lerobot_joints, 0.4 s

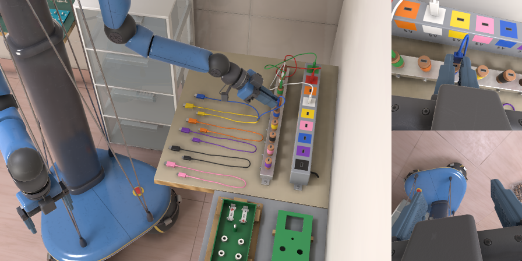R joints 7 4 112 0 -115 -7, 441 -261 221, 0 0 -100, 0 -100 0, 94. L joints 41 -8 84 2 -22 -2, 439 519 98, 63 52 -58, 64 -77 0, 11. Torso joints 818. Base. Camera 1222 -356 1387, -51 37 -78, 62 79 -3
{"right_j1.pos": 7.2, "right_j2.pos": 3.7, "right_j3.pos": 111.7, "right_j4.pos": 0.0, "right_j5.pos": -115.2, "right_j6.pos": -7.2, "right_grip.pos": 100, "left_j1.pos": 40.5, "left_j2.pos": -7.7, "left_j3.pos": 84.4, "left_j4.pos": 1.9, "left_j5.pos": -22.3, "left_j6.pos": -2.4, "left_grip.pos": 12, "t1.pos": 817.6, "forward.pos": 0.0, "left.pos": 0.0, "turn_left.pos": 0.0}

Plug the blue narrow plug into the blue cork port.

{"right_j1.pos": 7.2, "right_j2.pos": 3.7, "right_j3.pos": 111.7, "right_j4.pos": 0.0, "right_j5.pos": -115.2, "right_j6.pos": -7.2, "right_grip.pos": 100, "left_j1.pos": 40.4, "left_j2.pos": -7.3, "left_j3.pos": 82.6, "left_j4.pos": 1.6, "left_j5.pos": -20.4, "left_j6.pos": -2.1, "left_grip.pos": 0, "t1.pos": 817.6, "forward.pos": 0.0, "left.pos": 0.0, "turn_left.pos": 0.0}
